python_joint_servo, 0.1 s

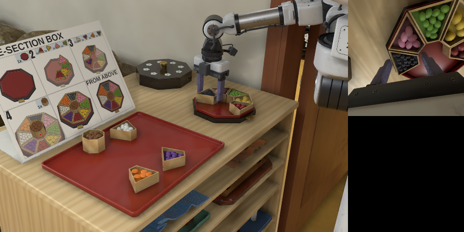R joints 69 106 -100 106 -77 76 126, 708 -141 37, 0 1 -100, -100 3 0, 72. Torso joints 616. Base. Camera -80 922 630, 59 -66 -46, -74 -67 1
arm.servo_j([1.202, 1.847, -1.748, 1.854, -1.346, 1.323, 2.199])
arm.gripper.move(0.072)
torso.move(0.616)
base.move(0.000, 0.000, 0.000)

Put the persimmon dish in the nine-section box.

arm.servo_j([1.207, 1.860, -1.731, 1.853, -1.329, 1.335, 2.194])
